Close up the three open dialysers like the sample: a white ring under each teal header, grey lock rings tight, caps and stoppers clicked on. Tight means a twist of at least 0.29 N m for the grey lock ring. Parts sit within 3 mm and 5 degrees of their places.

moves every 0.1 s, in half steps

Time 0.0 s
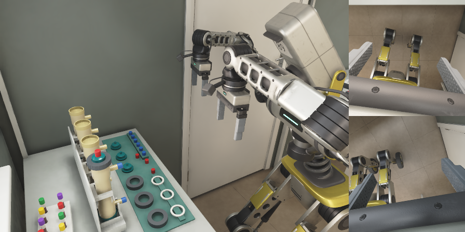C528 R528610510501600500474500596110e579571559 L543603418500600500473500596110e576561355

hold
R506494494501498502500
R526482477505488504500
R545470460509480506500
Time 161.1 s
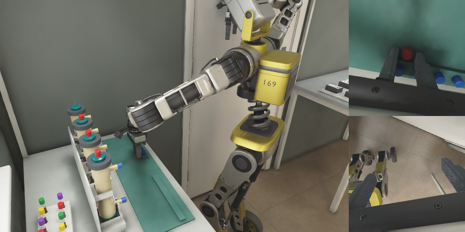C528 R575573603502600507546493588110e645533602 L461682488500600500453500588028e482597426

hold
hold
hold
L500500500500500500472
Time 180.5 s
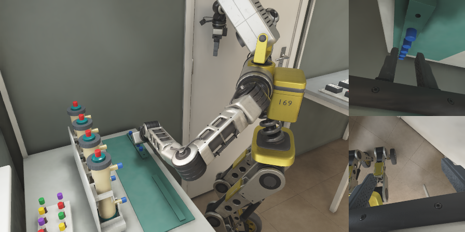C528 R556590591500600507520493598110e623551610 L463671500468570563411501454029e514622402

hold
L500510500
L500520500498502501500
L502530499
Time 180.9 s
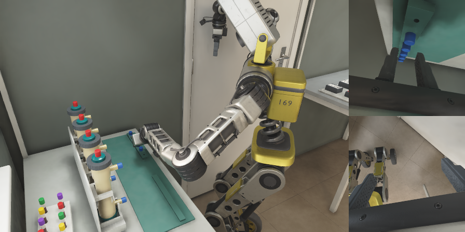C528 R556590591500600507520493598110e623551610 L463674500468571563411500455029e514623402

L500534500
L500530500
L500520500
L500510500
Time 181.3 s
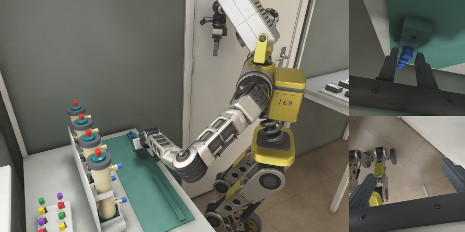C528 R556590591500600507520493598110e623551610 L463680500468571563411500455029e514625403

L500504500500500500471
hold
hold
hold
L500496500
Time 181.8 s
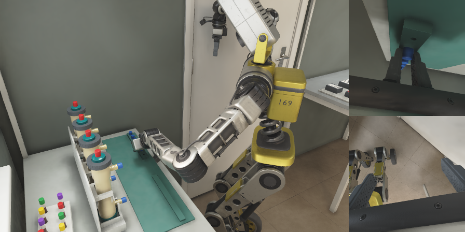C528 R556590591500600507520493598110e623551610 L463680500468571563411500455016e514625404

L500480500
L499460498498500501500
L498444485489506509500
L494432468477514519500
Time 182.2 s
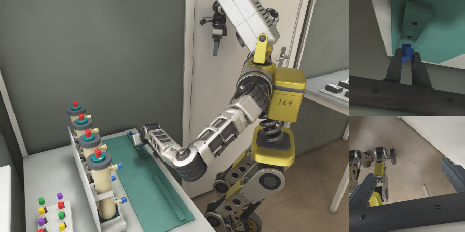C528 R556590591500600507520493598110e623551610 L463673499467572561410496456016e514622402

L492426442455526533500
L489422419435538543500e492430472
L487418404422546544500
L487414400416550543500
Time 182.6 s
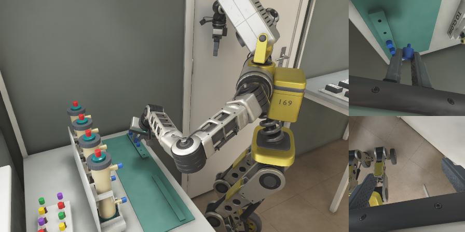C528 R556590591500600507520493598110e623551610 L461658486459581542409462483016e513609396

L487414400412552536500
L486412398410552530500
L486412395408550522500
L485416394406550516500
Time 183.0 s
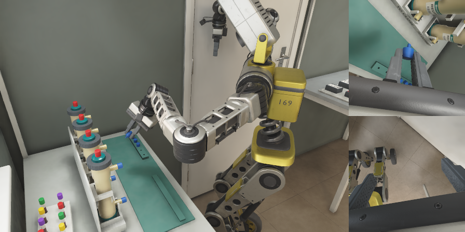C528 R556590591500600507520493598110e623551610 L458639464446584506427450546016e513598393

L482428396409546510500
L483442402418538504500
L484466422438528499500
L488484446460516499500
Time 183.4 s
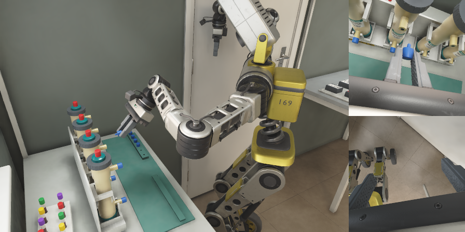C528 R556590591500600507520493598110e623551610 L454625442438573472452492587016e515593390

L492496472480508498500
hold
L500500500500500500500
hold
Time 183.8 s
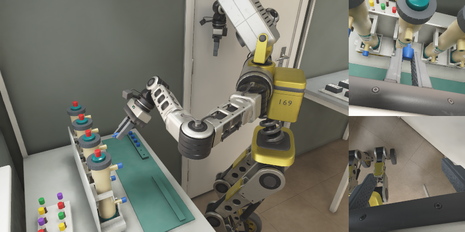C528 R556590591500600507520493598110e623551610 L453624438437571468455500589016e516593389

L500504500
L497516499
L494528499
L492536498
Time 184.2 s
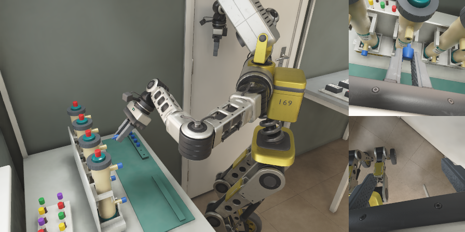C528 R556590591500600507520493598110e623551610 L453627438437571468455500589016e516594389

L488536496
L480526491
L473510486
L472502485
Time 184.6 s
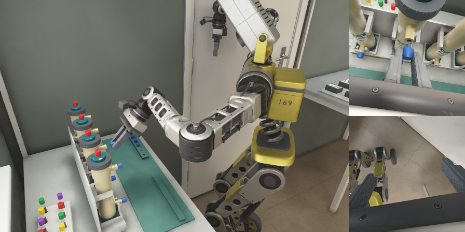C528 R556590591500600507520493598110e623551610 L449632436437571468455500589016e517595389

L473500486
L475498487
L476498489
L476500489
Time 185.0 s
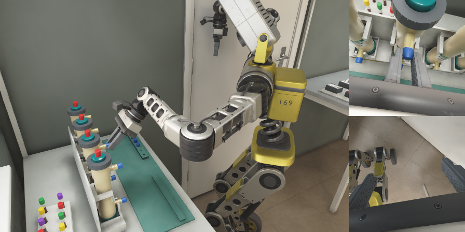C528 R556590591500600507520493598110e623551610 L446632434438572468455500589016e516595390

L478500488499500506500
hold
hold
hold
L489500493
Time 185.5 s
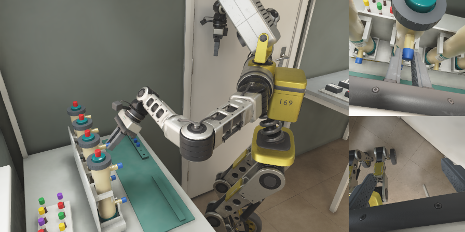C528 R556590592500600507520493598110e623551610 L446632434438572468455500589016e516595390

L496500498499500506513
L499498498
hold
L503500501500500500500
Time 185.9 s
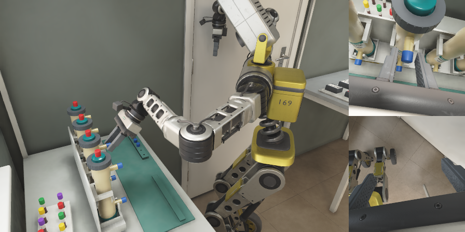C528 R555590591500600507520493598110e623551610 L445632434437570468455500589029e517595389

L504500502
L514494508
L530486517
L549484529e494490506
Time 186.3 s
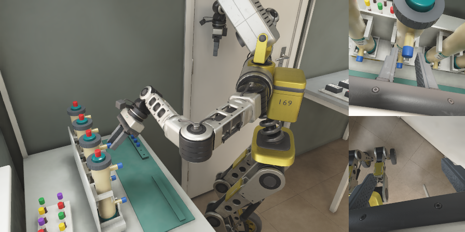C528 R556590591500600507520493598110e623551610 L449631436437570468455499589029e517595389

L556490540506498501500
L548508562529488501500
L535532582554476499500
L516548601575462495500
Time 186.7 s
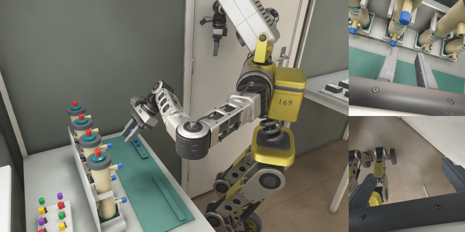C528 R556590591500600507520493598110e623551610 L459633448439576477447482583029e514595392

L504556616592454492500
L498560621599448485500
L498560621598446479500
L498556621594446469500e488544526
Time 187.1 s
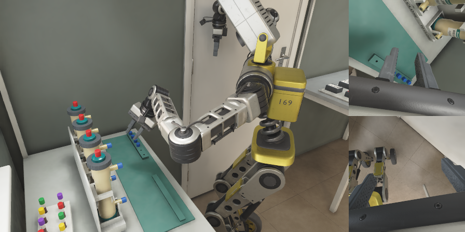C528 R556590591500600507520493598110e623551610 L459643470447585508424449540029e510604398

L497556620593446463500e491546527
L496558618588448456500e496558531
L498562613582452453500
L496570592566462459500
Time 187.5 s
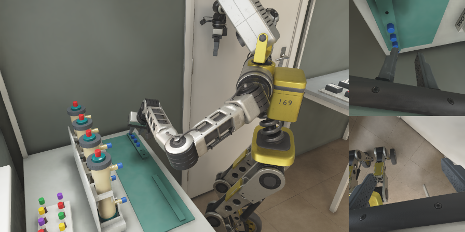C528 R556590591500600507520493598110e623551610 L459657499463579549408475470029e508616405

L498574568550472466500
L498562539530484481500
L498546515512494493500
L497524502503498498500
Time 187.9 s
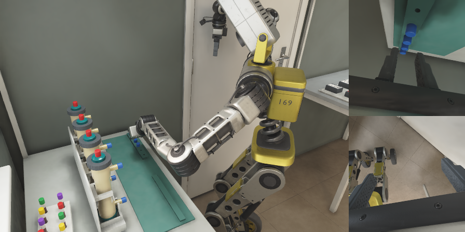C528 R556590591500600507520493598110e623551610 L458670508468571563411500455029e510626410

L500508500
hold
hold
L499510498498500501500
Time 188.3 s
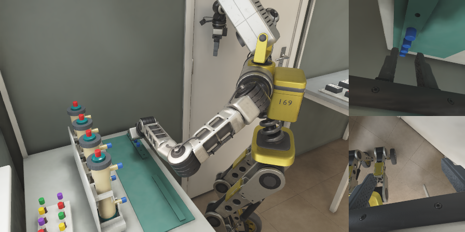C528 R556590591500600507520493598110e623551610 L458671508468571563411500454029e510626410

L502522499
L502532499
L500534500
L500528500
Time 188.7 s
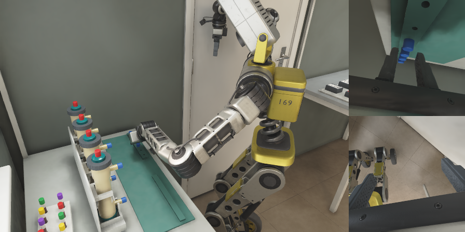C528 R556590591500600507520493598110e623551610 L458677508467571563411500454029e511628411

L500520500
L500510500
L500504500500500500471
hold
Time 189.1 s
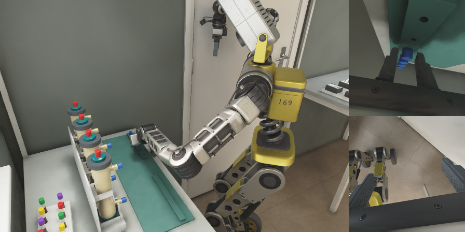C528 R556590591500600507520493598110e623551610 L458680508468571563411500454018e512629412

hold
hold
L500496500
L500480500
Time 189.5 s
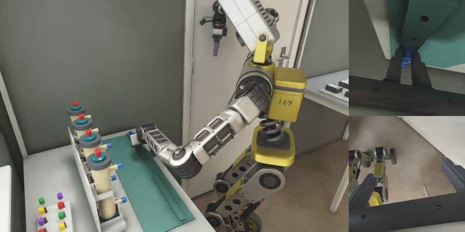C528 R556590591500600507520493598110e623551610 L459679508468571563411500454016e511629412

L499464498498500501500
L497456492491504508500
L494456483481512514500
L486468466463522528500
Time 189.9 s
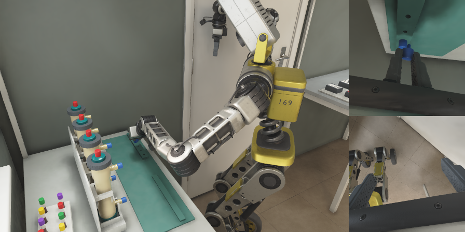C528 R556590591500600507520493598110e623551610 L457670505465574557409488460016e510625410

L478480450443532538500
L471484435426542544500e473452503
L469482428417550545500e471446506
L467482424411554539500
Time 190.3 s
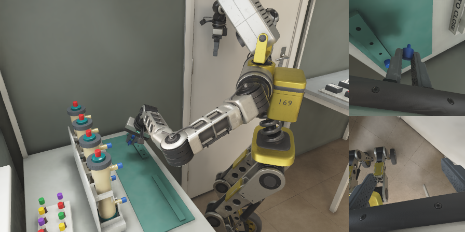C528 R556590591500600507520493598110e623551610 L452667493455584531412452500016e505616410

L468482423407554532500
L467480421404552525500
L464480421405552517500
L464480424409548510500
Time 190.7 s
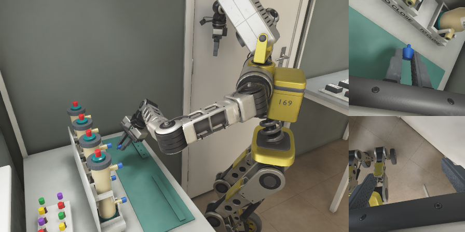C528 R556590591500600507520493598110e623551610 L445663477443582492435461565016e500607414

L468484430418540504500
L475490445437530502500
L480496461458518501500
L490498480478508499500
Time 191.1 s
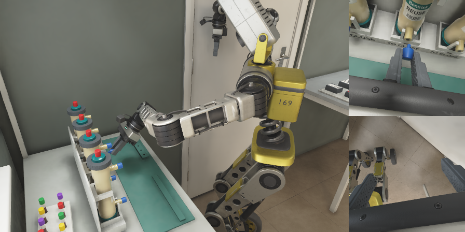C528 R556590591500600507520493598110e623551610 L439661464437571469453497588016e498603416

L497500495
hold
hold
hold
L498514501
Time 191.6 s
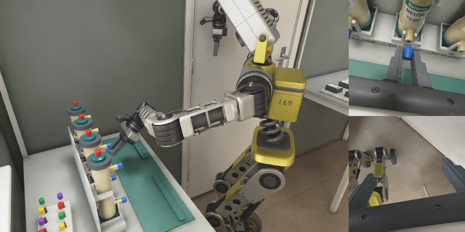C528 R556590591500600507520493598110e623551610 L439661464437570467454500589016e498603416

L496530500
L492540498500502500500
L488536496
L480522491
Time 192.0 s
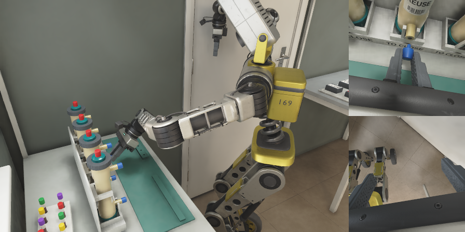C528 R556590591500600507520493598110e623551610 L437668463437570468455500589016e498606418

L474510488
L470502486
L473500486
L476498489
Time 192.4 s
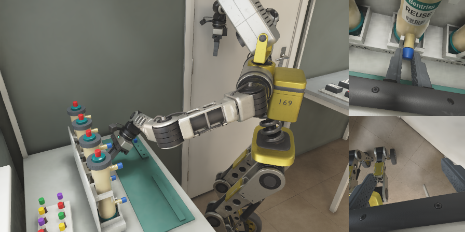C528 R556590591500600507520493598110e623551610 L432669461437571468455500589016e498606418

L475498487
L473498486
hold
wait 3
L482498490
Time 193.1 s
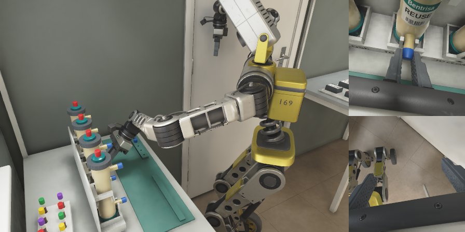C528 R556590591500600507520493598110e623551610 L432669461438572468455501589016e498606418

L487498494
L492498495
L496498498500500504513
hold
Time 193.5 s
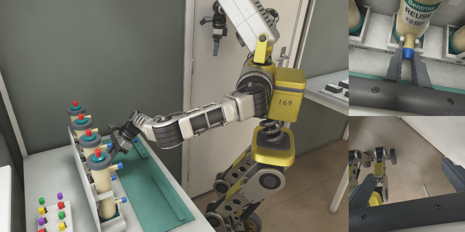C528 R556590591500600507520493598110e623551610 L432669461437571468455500589021e498606418

hold
hold
L504498502
L515494509
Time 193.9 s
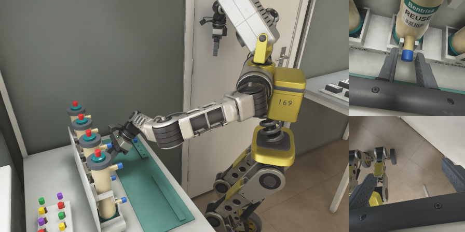C528 R556590591500600507520493598110e623551610 L431669461437571468455500589029e498606418

L532486518
L555484531
L573484544506496499500
L572490561528488499500
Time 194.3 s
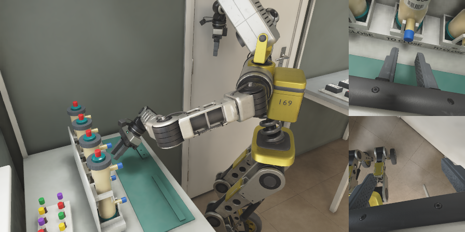C528 R556590591500600507520493598110e623551610 L442666467437571469454498589029e498606418

L557492573552476500500
L538494580576464497500
L523492585589454491500
L513488584595448485500
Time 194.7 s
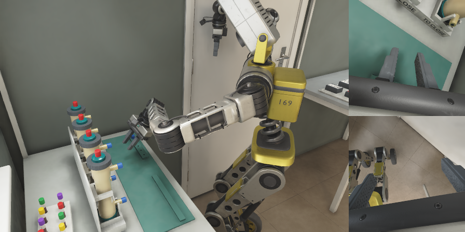C528 R556590591500600507520493598110e623551610 L451664483443582493434460563029e499610417

L508486585595446478500
L507490583592446470500
L506492581591448464500
L508500580588448459500e518540498
